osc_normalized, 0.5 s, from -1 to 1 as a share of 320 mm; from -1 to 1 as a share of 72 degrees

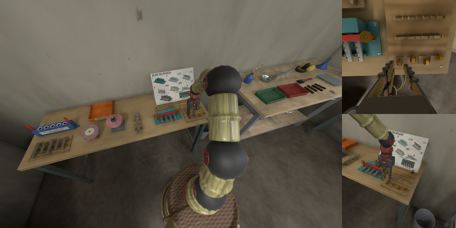R 556 -222 63, -2 1 -100, -8 -100 -1, 28. Camera 48 160 841, 58 -23 -78, -36 -93 0

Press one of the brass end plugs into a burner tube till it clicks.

[-0.005, -0.011, -0.016, 0.003, 0.000, 0.019, 0.58]
